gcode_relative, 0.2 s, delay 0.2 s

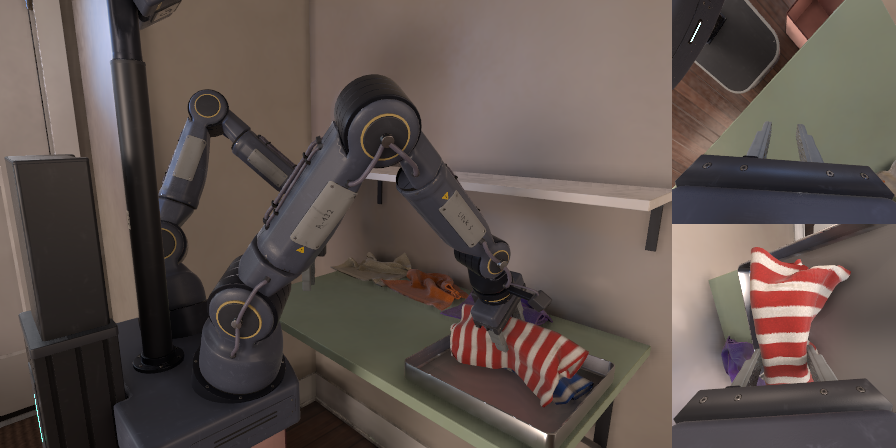R 500 -415 104, 56 0 -83, -83 0 -56, 59. L 373 61 101, 1 0 -100, 77 64 1, 35. Base. Camera -248 -771 489, 64 74 -22, 76 -65 -1

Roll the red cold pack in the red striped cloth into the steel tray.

T1 G91 G1 X2.8 Y0.9 Z-3.1 A-0.1 B-5.4 C-0.1 S53.4
